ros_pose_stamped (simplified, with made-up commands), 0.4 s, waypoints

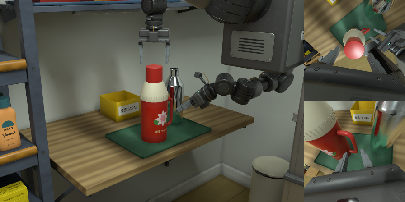R 441 -65 123, 76 28 -58, 34 -94 -1, 38. L 498 44 333, 0 0 -100, -80 -60 0, 86. Base. Camera -328 975 588, 63 -70 -32, -74 -67 0
right_pose: {position: {x: 0.4405, y: -0.0650, z: 0.1233}, orientation: {x: -0.876, y: -0.151, z: -0.449, w: 0.084}}
right_gripper: {position: 0.0381}
left_pose: {position: {x: 0.4979, y: 0.0437, z: 0.3335}, orientation: {x: 0.894, y: -0.447, z: 0.001, w: 0.002}}
left_gripper: {position: 0.0860}
base: {forward: 0.0000, left: 0.0000, turn_left: 0.000}

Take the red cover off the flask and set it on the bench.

right_pose: {position: {x: 0.4916, y: -0.0506, z: 0.0886}, orientation: {x: -0.876, y: -0.135, z: -0.458, w: 0.071}}
left_pose: {position: {x: 0.4981, y: 0.0434, z: 0.2794}, orientation: {x: 0.894, y: -0.447, z: 0.001, w: 0.002}}
base: {forward: -0.0001, left: 0.0000, turn_left: 0.000}
